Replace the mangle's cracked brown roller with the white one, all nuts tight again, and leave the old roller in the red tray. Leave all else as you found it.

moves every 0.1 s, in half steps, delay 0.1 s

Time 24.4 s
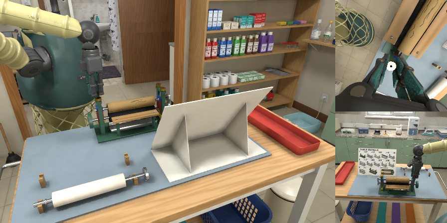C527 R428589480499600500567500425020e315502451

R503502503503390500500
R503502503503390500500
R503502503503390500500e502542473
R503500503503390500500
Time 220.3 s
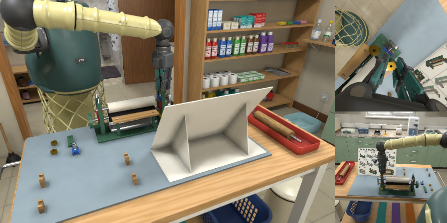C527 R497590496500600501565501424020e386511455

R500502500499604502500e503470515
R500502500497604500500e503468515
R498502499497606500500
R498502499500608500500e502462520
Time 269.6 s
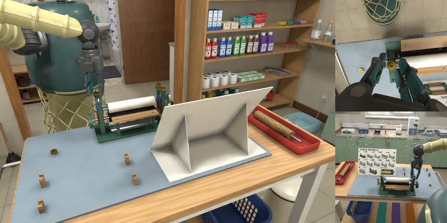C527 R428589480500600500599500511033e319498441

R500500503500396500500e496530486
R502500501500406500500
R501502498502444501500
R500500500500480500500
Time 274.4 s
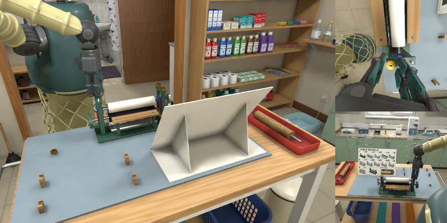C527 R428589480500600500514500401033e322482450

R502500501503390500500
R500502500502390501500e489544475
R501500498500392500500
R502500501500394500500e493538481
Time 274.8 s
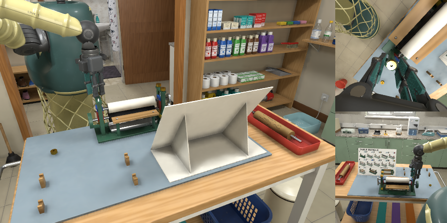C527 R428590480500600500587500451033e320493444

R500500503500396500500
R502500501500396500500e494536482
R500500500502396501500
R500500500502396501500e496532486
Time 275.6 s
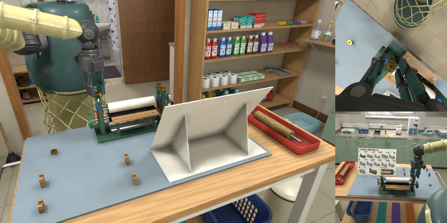C527 R428589480500600500566500575033e318504438

R500500503
hold
R502500501500498500485
R502500501500496500500
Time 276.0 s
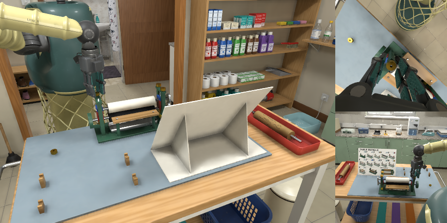C527 R428590480500600500566500575033e318505438

R500500500500514500500
R500500500500556500500
R500498500500590500500e502478510
R500498503500604500500
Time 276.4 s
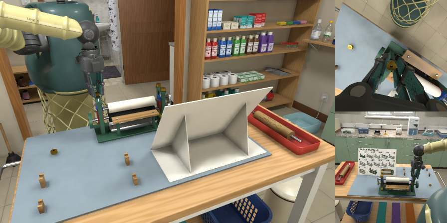C527 R428590480500600500583500556021e318503439

R499498502500606500500e503472513
R499498502500606500500
R499498502499604502497e506468515
R499498502499604502500
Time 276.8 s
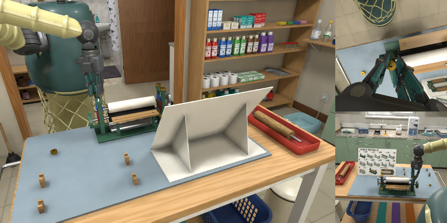C527 R428590480500600500596500472020e319496442

R499498502499604502500e509466518
R499498502499604502500
R497498500499608502500e508462522
R497498500499610502500
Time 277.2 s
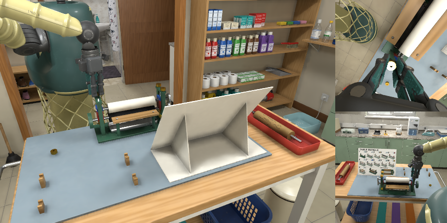C527 R428590480500600500556500417020e321490445

R497498500499608502500e509458526
R497498500499610502500
R497498500499610502500e515452531
R497498500499610502500e519452534
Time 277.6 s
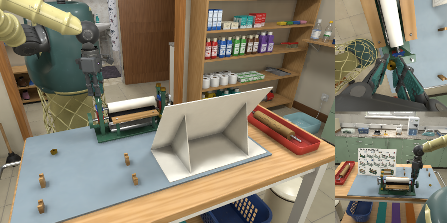C527 R428590480500600501479501402020e323481451

R497498500499610502500e519450540
R497498500499612502500e524446546
R497498500499614502500e526442550
R497498500499614502500e532440555
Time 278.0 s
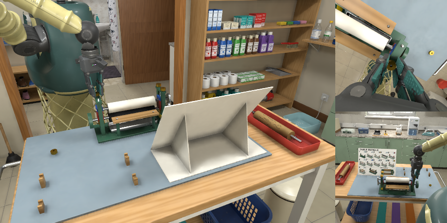C527 R428590480501600501409501460020e328468462

R497498500497616503500e535440561
R497498500497618503500
R497498500499598502512e537448562
R497498500499554502500
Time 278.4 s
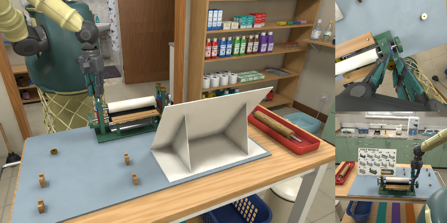C527 R428590480501600500408500539020e335456475

R497498500499496502500
R498498499499436502500e477532462
R500500500502396501500
R501502498502380501500e461562431
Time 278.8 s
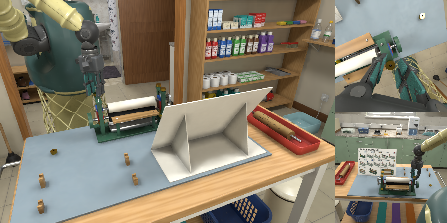C527 R427590480500600500400500505033e331461469

R500502500500380500500
R500500503500384500500e471560444
R503498503500386500500
R503500500503388500500e478556455
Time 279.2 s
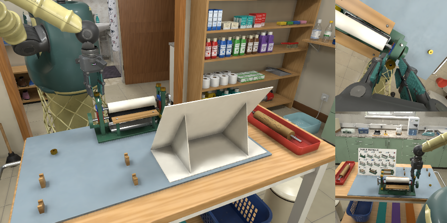C527 R428589480500600499425499434033e327470460

R500502500502390501500e479554459
R500502500500390500500
R500500503500390500500e486546467
R502498504500392500500
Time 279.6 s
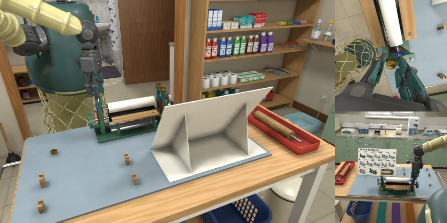C527 R428590480500600499498499400033e323481451

R502502501502392501500e489544473
R500502500502392501500
R500500500500394500500e490540478
R500498500501396498500
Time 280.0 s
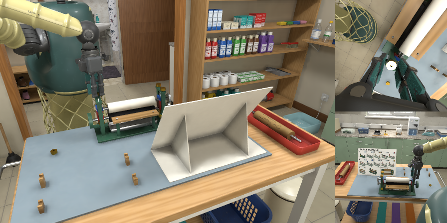C527 R428590480500600500571500429032e321490445

R502500501502396501500e497536482
R502500501500396500500
R502502501500396500500e494532485
R500500503500394500500
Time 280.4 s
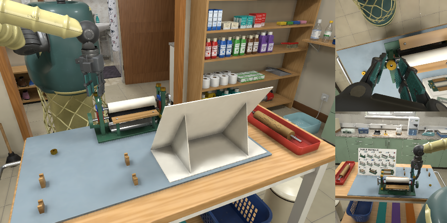C527 R428590480500600500600500509032e319499441

R500500500502396501500e496532486
R500500500502396501500
R502500501500396500500e496532486
R502500501500396500500
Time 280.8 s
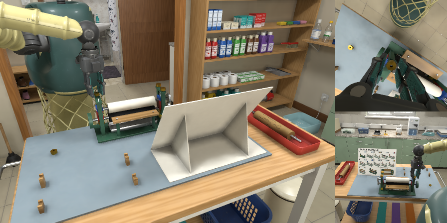C527 R428590480500600500565500576033e318506438

R502500501502394501500e497528487
R500500500502394501500
R500502500500400500500e498528490
R500500503500436500500
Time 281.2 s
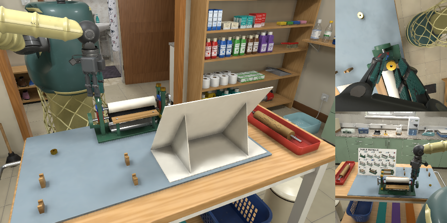C527 R428590480500600500493500600033e318511436

R499500502500476500500
hold
hold
R502500501500504500477
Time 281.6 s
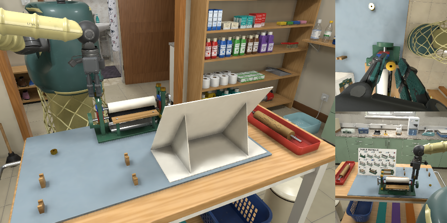C527 R427590480500600500482500598033e318512435

R502500501500514500500
R502498501500548500500
R499498502500584500500e499480507
R499498502500602500500
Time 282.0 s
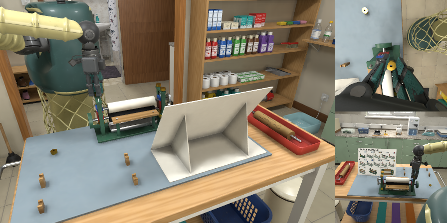C527 R428590480500600500516500599020e318510436

R499498502500606500500e501476508
R499498502500606500500
R499498502500606500500e501474511
R499498502499604502500
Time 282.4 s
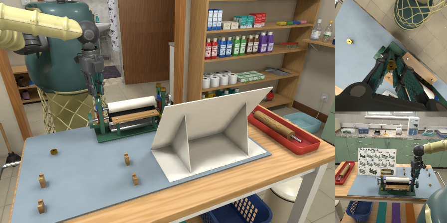C527 R428590480500600501581499558020e318504438

R499498502499604502500e505472512
R499498502499606502500
R499498502499604502500e504468514
R499498502499606502500
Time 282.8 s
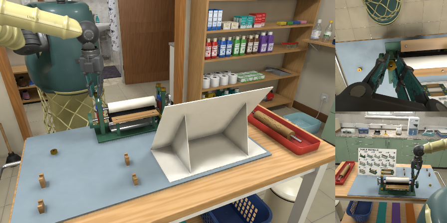C527 R428590480500600500600500494020e319499441

R499498502499606502500e507466516
R499498502499604502500
R499498502499604502500e507464519
R497498500499608502500
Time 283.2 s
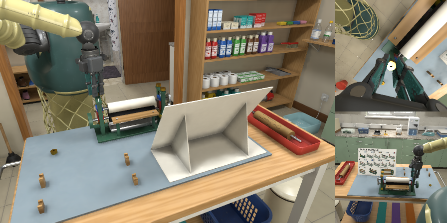C527 R428590480500600500559500420020e320490445

R497498500499610502500e511458525
R497498500499610502500
R497498500499610502500e514456530
R497498500499610502500
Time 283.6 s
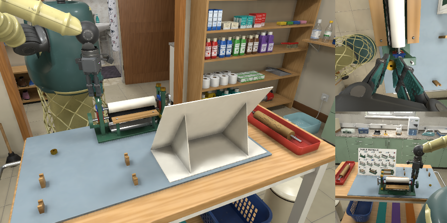C527 R428590480501600501482501402020e322482451

R497498500499610502500e519452537
R497498500499612502500e522448539
R497498500499614502500e525446545
R497498500499612502500e527444549
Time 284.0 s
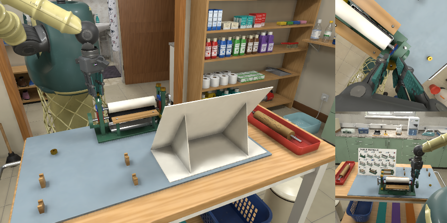C527 R428590480501600501416501446020e326471459

R497498500497606503500
R497498500497598503500e532448553
R497498500499588502500
R497498500500584503500
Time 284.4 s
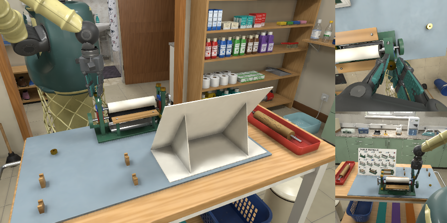C527 R428590480501600500400501508020e330463467

R496498499500584503500e533456551
R500500500500486500500e494508492
hold
hold
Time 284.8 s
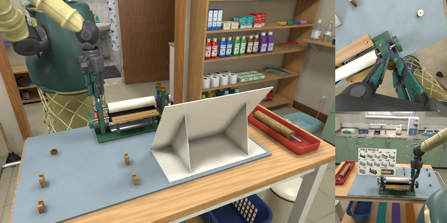C527 R428590480501600500403501524020e333459471

hold
hold
R500500500500496500516
R500498500
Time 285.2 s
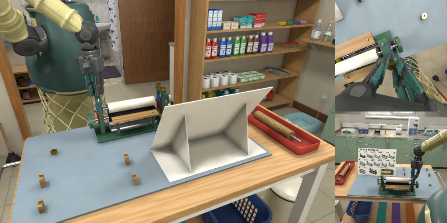C527 R428590480501600501403501524020e332460471

hold
R500492500499502502500
R492478491499500502500
R479466475500494500503e451502493
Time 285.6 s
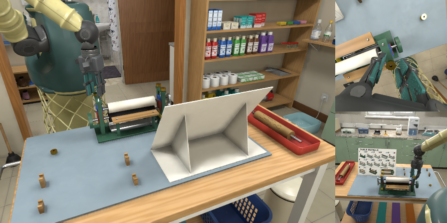C527 R427588479500600500403500523036e331459471

R455474444500484500500e424518475
R435490416500478500500e407532464
R426500401500476500500e400540463
R426502401500476500505e404544469
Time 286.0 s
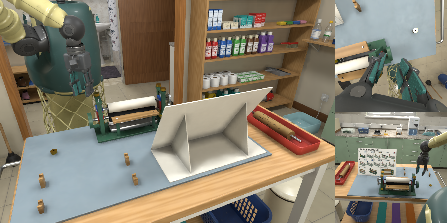C527 R417584466501600501401501511039e317463466

R426502404499476502500e408546475
R426506404496476502500e416548476
R429528407499474502500e428552474
R439554417499470502500e449556470
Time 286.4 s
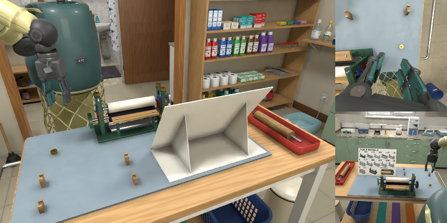C527 R402585444501600500400501493044e297473460

R457588443499470502500e479556466
R476608467497470503505e507554461
R490620487496472502500e528550461
R498618499497476500500e537544463
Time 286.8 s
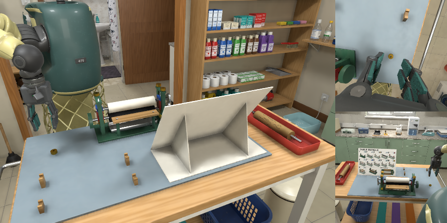C527 R394605433500600500404500472049e291485452

R500602503500482500497e537538468
R500578503500488500500e531530476
R500546503e517518486
R500516503498498499500e507506495
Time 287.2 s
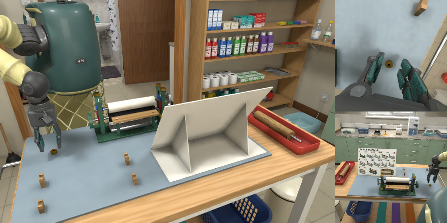C527 R394625433500600500408500461046e299495445

hold
hold
R502500501
hold
